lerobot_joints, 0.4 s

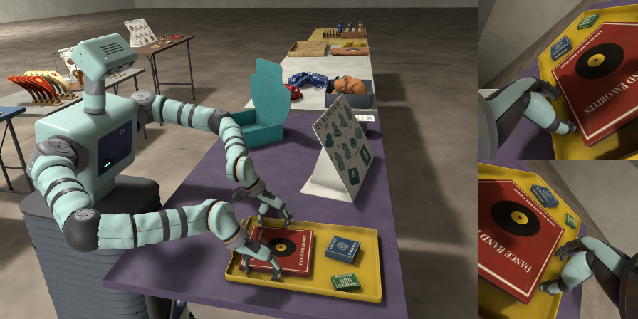R joints 77 57 -66 84 72 -64 71, 673 -219 17, 0 7 -100, 100 1 0, 56, tips 12 5 104, 18 74 106, 3 74 105. L joints 94 25 -79 71 71 -83 109, 656 -10 18, 1 -7 -100, -99 -16 0, 57, tips 13 -4 104, 17 -74 105, 4 -74 105. Torso joints 154. Base. Camera 896 -940 698, -31 85 -43, 95 31 -6
{"right_j1.pos": 77.3, "right_j2.pos": 57.2, "right_j3.pos": -66.0, "right_j4.pos": 83.9, "right_j5.pos": 72.2, "right_j6.pos": -63.7, "right_j7.pos": 71.2, "right_grip.pos": 70, "right_thumb_x.pos": 12.4, "right_thumb_y.pos": 4.8, "right_thumb_z.pos": 104.4, "right_index_x.pos": 18.0, "right_index_y.pos": 73.5, "right_index_z.pos": 105.7, "right_middle_x.pos": 3.3, "right_middle_y.pos": 74.1, "right_middle_z.pos": 105.1, "left_j1.pos": 93.6, "left_j2.pos": 25.5, "left_j3.pos": -78.7, "left_j4.pos": 70.5, "left_j5.pos": 71.3, "left_j6.pos": -82.6, "left_j7.pos": 108.5, "left_grip.pos": 71, "left_thumb_x.pos": 13.1, "left_thumb_y.pos": -4.3, "left_thumb_z.pos": 104.4, "left_index_x.pos": 17.5, "left_index_y.pos": -73.6, "left_index_z.pos": 105.0, "left_middle_x.pos": 3.6, "left_middle_y.pos": -74.3, "left_middle_z.pos": 105.1, "t1.pos": 153.6, "forward.pos": 0.0, "left.pos": 0.0, "turn_left.pos": 0.0}

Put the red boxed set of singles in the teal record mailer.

{"right_j1.pos": 77.7, "right_j2.pos": 55.9, "right_j3.pos": -66.2, "right_j4.pos": 84.0, "right_j5.pos": 71.4, "right_j6.pos": -64.7, "right_j7.pos": 73.0, "right_grip.pos": 70, "right_thumb_x.pos": 12.3, "right_thumb_y.pos": 5.2, "right_thumb_z.pos": 104.4, "right_index_x.pos": 17.3, "right_index_y.pos": 72.9, "right_index_z.pos": 106.0, "right_middle_x.pos": 3.3, "right_middle_y.pos": 73.3, "right_middle_z.pos": 105.5, "left_j1.pos": 93.9, "left_j2.pos": 23.2, "left_j3.pos": -78.6, "left_j4.pos": 68.0, "left_j5.pos": 71.0, "left_j6.pos": -82.3, "left_j7.pos": 108.1, "left_grip.pos": 71, "left_thumb_x.pos": 13.0, "left_thumb_y.pos": -4.4, "left_thumb_z.pos": 104.4, "left_index_x.pos": 17.4, "left_index_y.pos": -73.8, "left_index_z.pos": 105.0, "left_middle_x.pos": 3.6, "left_middle_y.pos": -73.7, "left_middle_z.pos": 105.0, "t1.pos": 153.5, "forward.pos": 0.0, "left.pos": 0.0, "turn_left.pos": 0.0}
